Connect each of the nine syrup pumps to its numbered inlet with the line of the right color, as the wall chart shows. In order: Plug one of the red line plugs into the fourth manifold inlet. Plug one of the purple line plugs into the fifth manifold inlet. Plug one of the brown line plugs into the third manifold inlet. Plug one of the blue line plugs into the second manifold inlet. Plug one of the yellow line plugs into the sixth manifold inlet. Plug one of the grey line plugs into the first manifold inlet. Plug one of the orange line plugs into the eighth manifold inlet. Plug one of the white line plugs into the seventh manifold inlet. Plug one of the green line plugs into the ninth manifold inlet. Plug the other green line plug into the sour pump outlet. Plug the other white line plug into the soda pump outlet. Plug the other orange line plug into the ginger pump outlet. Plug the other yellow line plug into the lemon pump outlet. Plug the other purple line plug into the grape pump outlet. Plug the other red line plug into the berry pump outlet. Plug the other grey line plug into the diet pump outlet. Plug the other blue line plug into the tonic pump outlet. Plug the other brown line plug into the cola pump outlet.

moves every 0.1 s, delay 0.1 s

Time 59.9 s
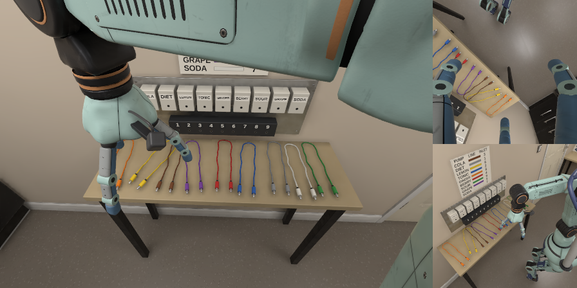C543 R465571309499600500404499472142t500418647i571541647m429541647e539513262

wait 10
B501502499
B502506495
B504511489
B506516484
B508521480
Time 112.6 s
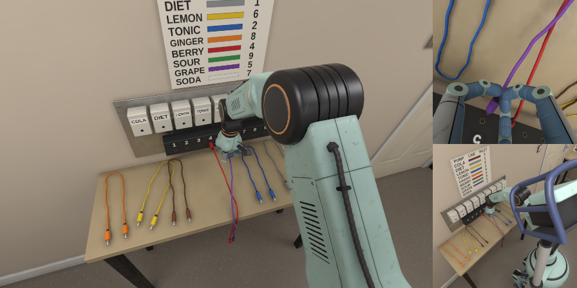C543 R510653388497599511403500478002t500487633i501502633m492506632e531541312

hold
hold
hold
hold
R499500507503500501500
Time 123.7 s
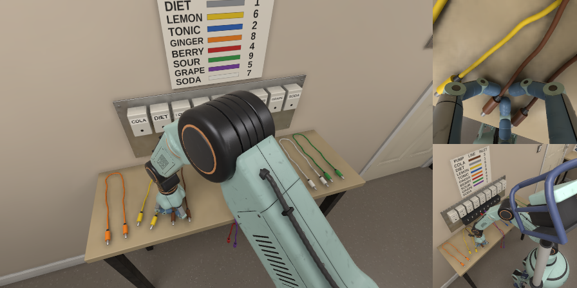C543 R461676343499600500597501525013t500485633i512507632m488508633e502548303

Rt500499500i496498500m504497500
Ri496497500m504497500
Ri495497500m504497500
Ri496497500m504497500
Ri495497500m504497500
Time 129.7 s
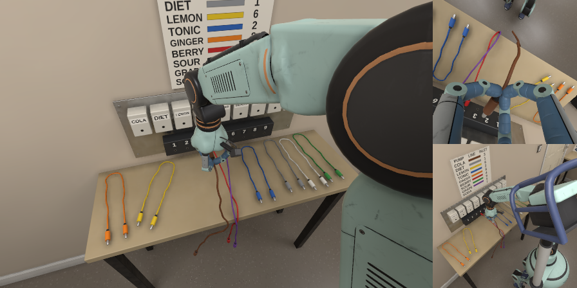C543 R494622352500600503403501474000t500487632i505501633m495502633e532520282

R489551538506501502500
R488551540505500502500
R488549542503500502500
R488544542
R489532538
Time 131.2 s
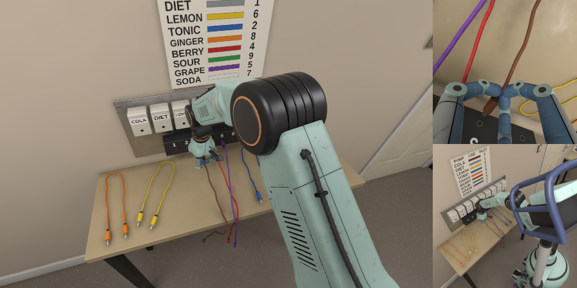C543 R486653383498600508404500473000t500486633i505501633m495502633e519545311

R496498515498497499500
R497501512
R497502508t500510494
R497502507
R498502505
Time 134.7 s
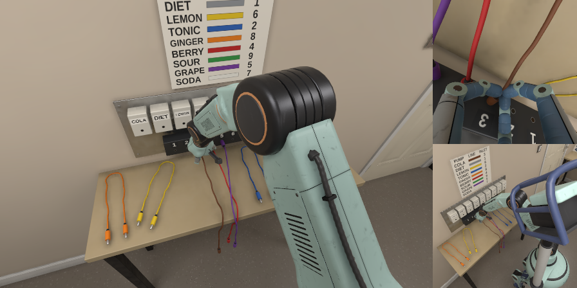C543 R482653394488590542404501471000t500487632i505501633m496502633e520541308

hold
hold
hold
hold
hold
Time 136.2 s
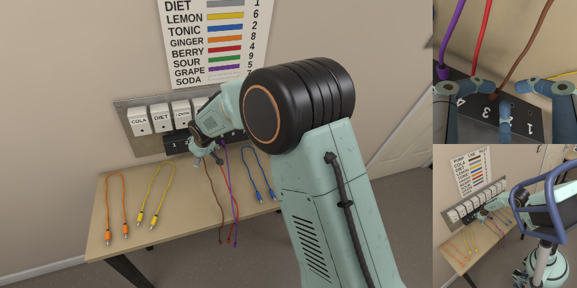C543 R485647388489590541402497479032t500476632i521512632m480511632e523535302

R517486484492526510500t500501500i498499500
R519489485491529510500
R520491486491531510500
R519493487491531509500
R520494488491530508500
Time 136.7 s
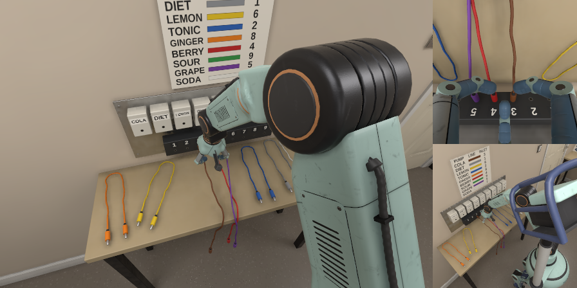C543 R495641380491594533408480534030t500477632i520511633m480511633e529529296

R521495489491531508500
R521495489492531507500
R521497489492532506500
R520498490492531506500
R521498490492532505500
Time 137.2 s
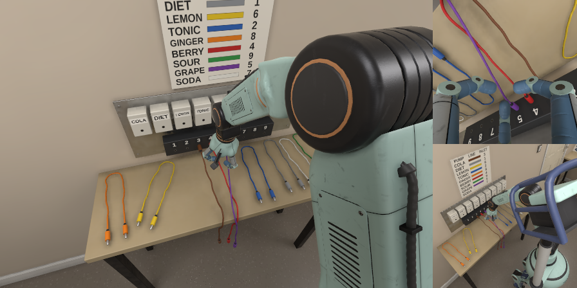C543 R507639374494597522447478582030t500477632i520511633m480511633e533526294

R522498490493532504500
R522499490493532504500
R521500490493532504500
R521501491493532502500
R521501492493532501500
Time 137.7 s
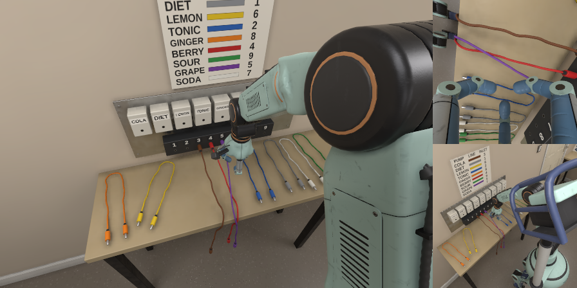C543 R518639368497599512505488599030t500477632i520511633m480511633e537525292

R521502491493533501500
R521502491494533501500
R521503492494533500500
R521504492494533499500
R521506492494533498500
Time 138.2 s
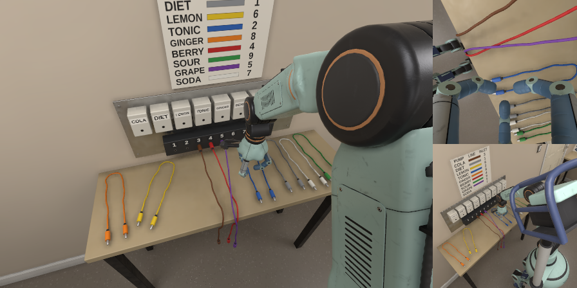C543 R530641363499600501563500577030t500477632i520511633m480511633e540525293

R520506492495532498500
R519508492495532497500
R518510493495531497500
R515514495496523497500
R511516496497514498500
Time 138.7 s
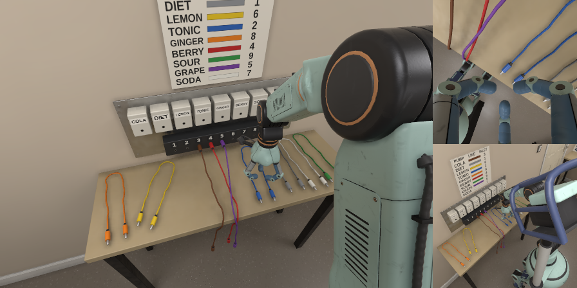C543 R540646359501600492594501533030t500477632i520511633m480511633e543527297

R505510498499506499500
R501503499
hold
R500500500
hold
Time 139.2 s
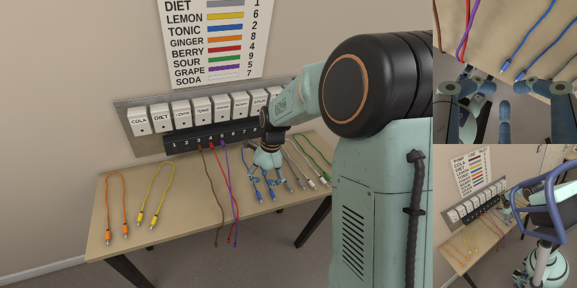C543 R541649358502600491596501528030t500477632i520511633m480511633e543528299

hold
R499507508502500500500
R498516515503500500500
R498528514504499501500
R498538510506499501500
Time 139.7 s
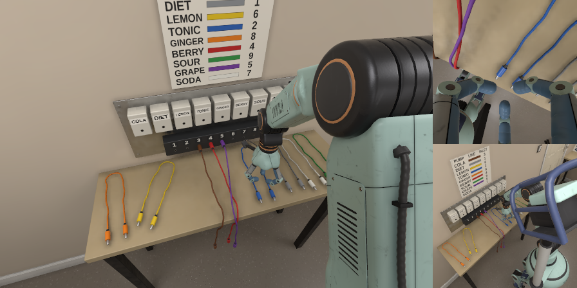C543 R541655363501600495596500528030t500477632i520511633m480511633e543532304

R499542505505499501500
R499541502503499501500
R500534501502500501500
R500524500
R500513499
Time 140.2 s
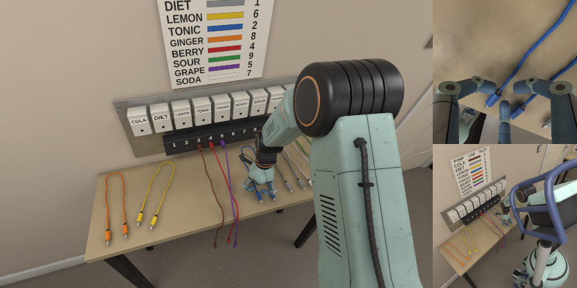C543 R541675365500600500596500529030t500477632i520511633m480511633e542541313

hold
hold
hold
R500501500
R501502500
R501503500
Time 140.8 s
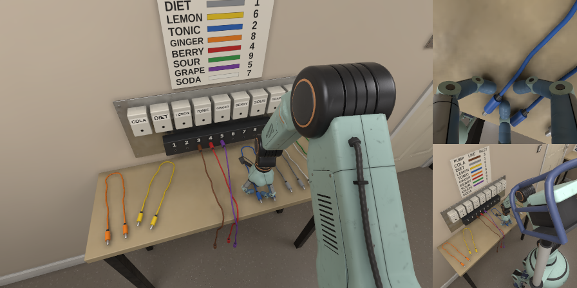C543 R541676364500600500596500529030t500477632i520511633m480511633e542542314

R500503500
R500500500
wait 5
Rt500502500i498499500m502499500
Rt500504500i496498500m504498500
Rt500504500m504498500
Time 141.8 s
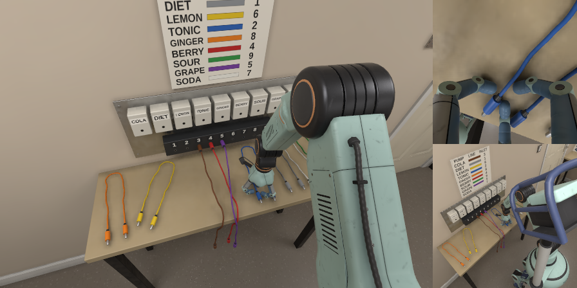C543 R541676364500600500596500529026t500479632i518510632m481511633e542542314

Rt500504500i496498500m504498500
Rt500503500i496498500m504498500
Rt500503500i496498500m504498500
Rt500504500i496498500m504498500
Rt500504500i496498500m504497500
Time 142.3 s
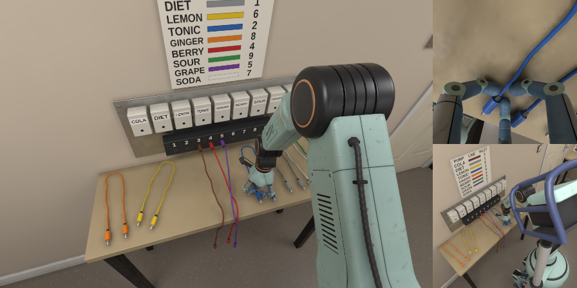C543 R541676364500600500596500529014t500484632i512507632m487508633e542542314

Rt500499500i496497500m504497500
Ri496497500m504497500
Ri496497500m505497500
Ri496497500m504497500
Ri496497500m505497500
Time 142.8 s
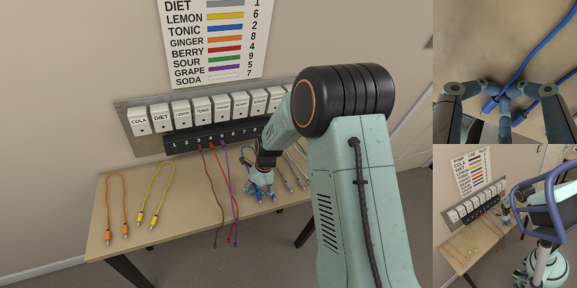C543 R541676364500600500596500529007t500483633i508505633m493505633e542542314

Ri495497500m505497500
Ri495497499m505497499
Ri494497499m506497499
Ri493497498m506497498
Rt500508496i490496492m510495492
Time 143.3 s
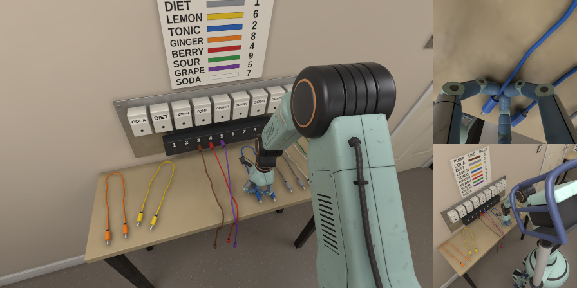C543 R541676365500600500596500529005t500482633i507502635m494503635e542542314

Rt500516490i480491481m519490481
Rt500522484i473487470m526486470
Rt500519487i476488475m523487475
R500497500t500515489i478490479m521488478
R500493500t500512493i482492485m517490485
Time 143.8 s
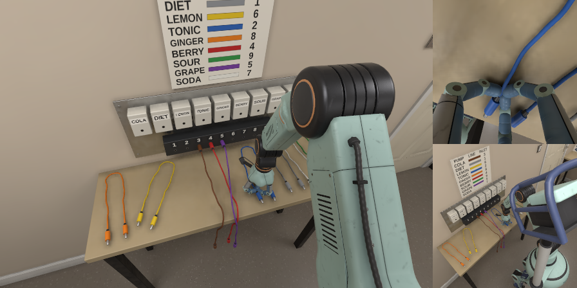C543 R541676364500600500596500529000t500486632i506501633m496503633e542542314

R500485500t500509495i485494489m513492489
R500476500
R500479499i485493488m514492488
Rt500510494
R500499500
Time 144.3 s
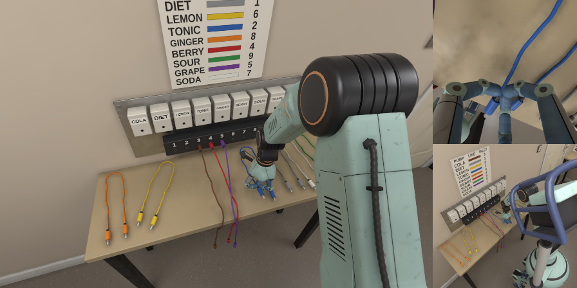C543 R541668364500600500596500529001t500486633i506501633m496503634e542537310

hold
hold
hold
hold
hold
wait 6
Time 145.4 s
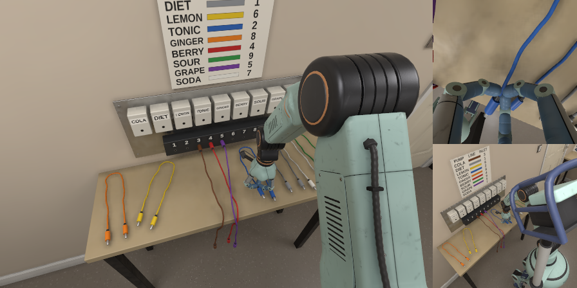C543 R541668364500600500596500529001t500486633i506501633m496503634e542537310

R499483498
R498465496500498500500
R497450493500492500500
R497441492500485500500t500512492i482492485m516490484
R496436493498479500500t500514490i480491482m519489481
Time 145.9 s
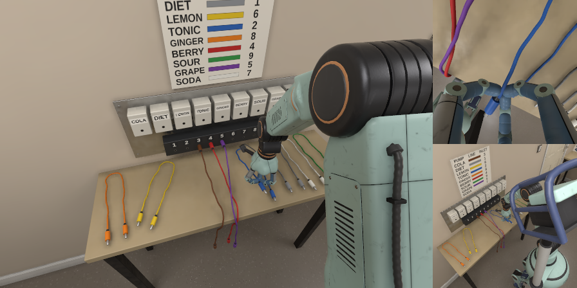C543 R540651362500600500593500536001t500485633i506501633m496503634e543527297

R496435493496475500500t500516489i478489479m521488478
R496435493495471500500t500517487i476488476m523487475
R496436493494469501500t500519486i474487473m524485473
R496436493493467502500t500519485i474487472m525485471
R496438493493467502500
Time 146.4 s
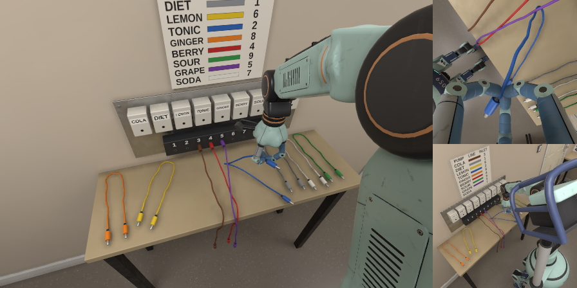C543 R538616358501600494563504577000t500486632i506501633m496503633e544518281

R496437494493465503500
R496439494493464504500
R497442494495465504500t500519485
R497442493498465505500
R497443493501465505500
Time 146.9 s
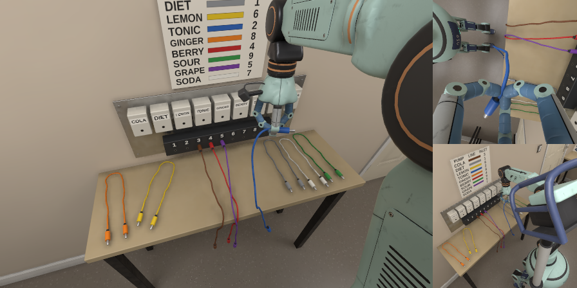C543 R536583354502599486503514599000t500486632i505501633m496503633e544516275

R497445493503465505500
R496444493506464504500
R496444492508465504500
R493445490509466503500
R488448488509466502500
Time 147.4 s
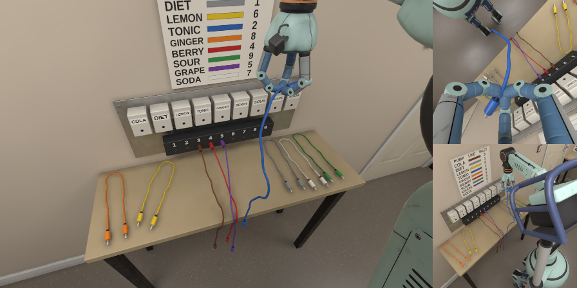C543 R534552350500600498440502580000t500486632i505501633m496503633e545513267

R474458482506465501500
R459471476503465500500
R449485473501466499500
R444496471500467499500
R443507471498469499500
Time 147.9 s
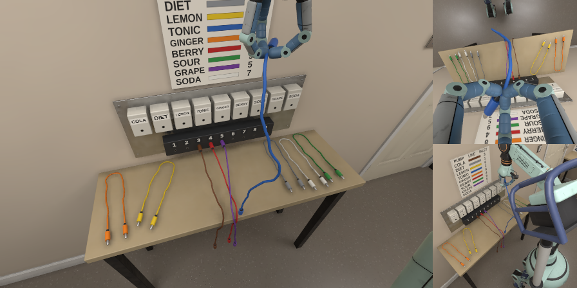C543 R514535339499600507404497527000t500486632i505501633m496502633e544512262

R445516474497472498500m526485471
R452532481495475497500i474487472
R462548488493478497500
R476558496491485496500
R488563503491492495500
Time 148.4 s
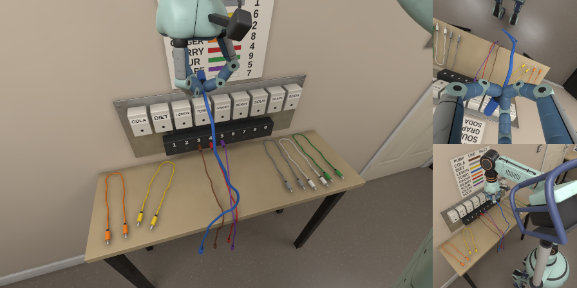C543 R489551328503600499402503479000t500486632i505501633m496502633e540513265

R495565507493496496500t500520484
R498565509496499498500
R499562511
R498562515501500502500i474487471
R496562519503500503500
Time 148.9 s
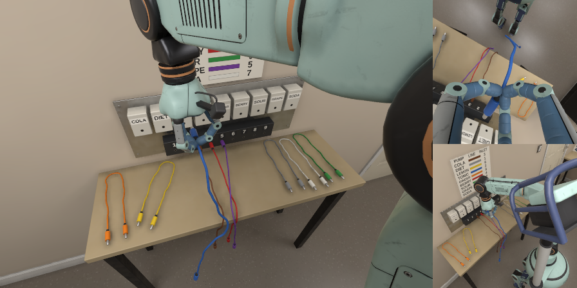C543 R486586332509599490404506474000t500486632i505501633m496502633e535516271

R495560523505500504500
R494558527505500504500
R492555531505501504500
R490554534506501503500
R490553536506500503500
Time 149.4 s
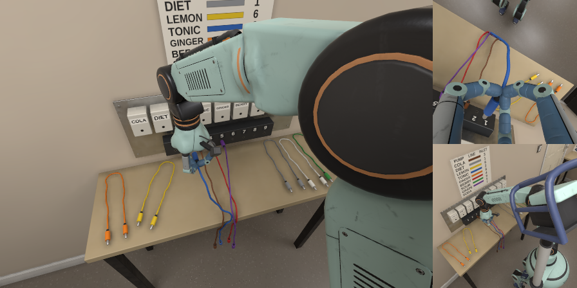C543 R483618347503600497403502474000t500486632i505501633m496502633e527523285

R489552538505500503500
R488550539505500503500
R488549542
R488544543
R489532538
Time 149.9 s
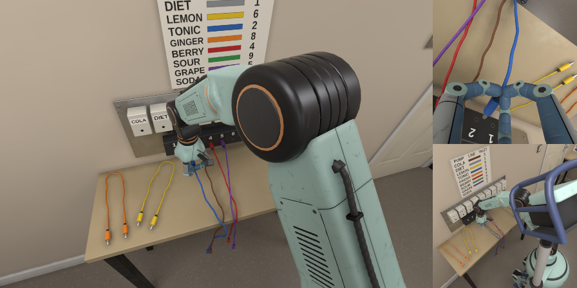C543 R477646368499600503403500474000t500486632i505501633m496502633e516540305

R491518530
R495507517
Rt500518486i475488474m525486473
R499500501t500517488i477489477m523487477
Rt500513491i481491483m519489483
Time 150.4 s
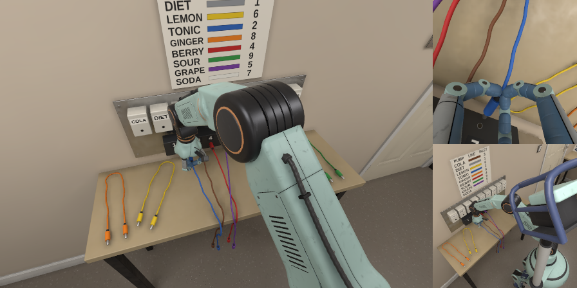C543 R474653379499600504403500474000t500486632i505501633m496502633e514548310

Rt500510494i485493488m515492488
hold
hold
Rm515491487
R498499504
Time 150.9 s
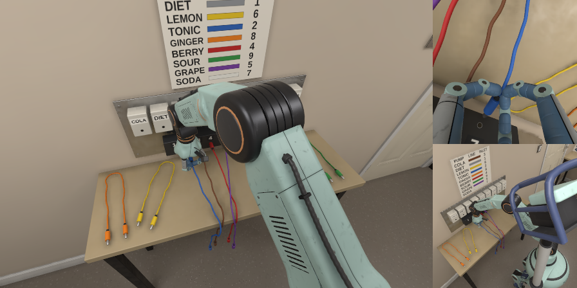C543 R474653379499600504403500474000t500486633i505501634m496503634e514548310

R496499510
R495500513
R495500513
R496501510
R497502508
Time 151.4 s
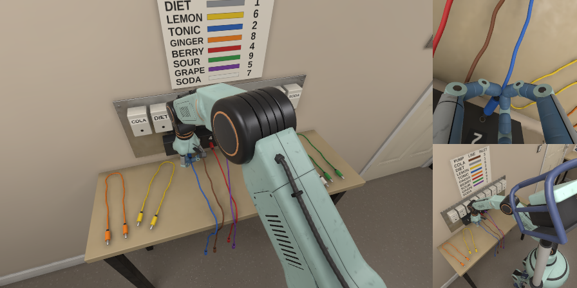C543 R472653384499600504403500474000t500486633i505501634m495503634e512553314

R498502506
R498502505
R498501504
R499500503
R500498503t500512492i484492486m516491485
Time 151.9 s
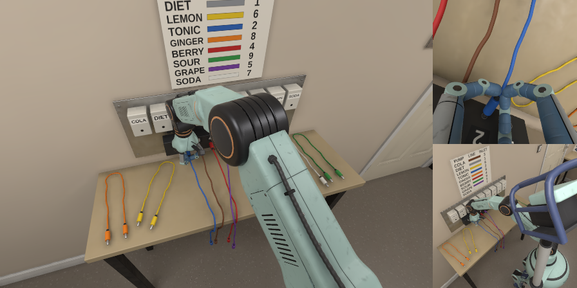C543 R471654387499600504403500474000t500486633i505501634m495503634e511556315

R500497503t500514491i481491483m519489483
R500496503501500501500t500515489i479490480m521488479
R500496502503500501500t500517487i477489477m523487476
R500497503505500501500t500519486i475488474m525486473
R499499503506500502500t500520484i474487471m526485470
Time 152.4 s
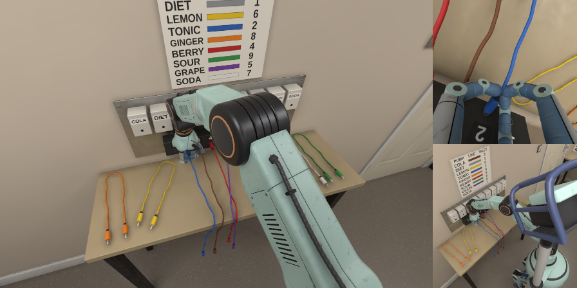C543 R471653387498600507403500474000t500486633i505501633m496503634e512553314

R499499503505500502500i474487470
Rt500520484
hold
hold
hold
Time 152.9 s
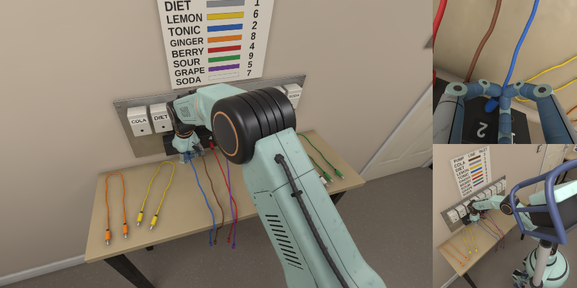C543 R471653388496599512403499474000t500486633i505501633m496503634e513552313

hold
R500499502505500501500
R500500503509500503500
R499499503511500503500
R499500504511500503500
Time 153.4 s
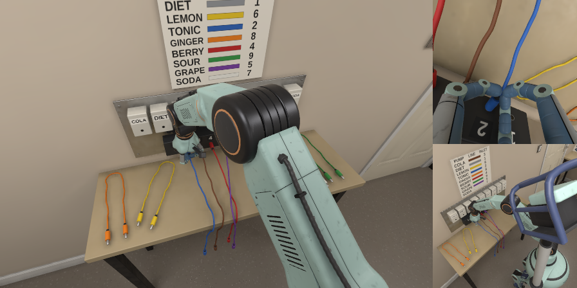C543 R471653389494598520403499474000t500486633i505501633m496503634e514548311

R499500504511500503500
R499500505511500503500
R499499506511500503500
R499499507510500503500
R498499507507500503500
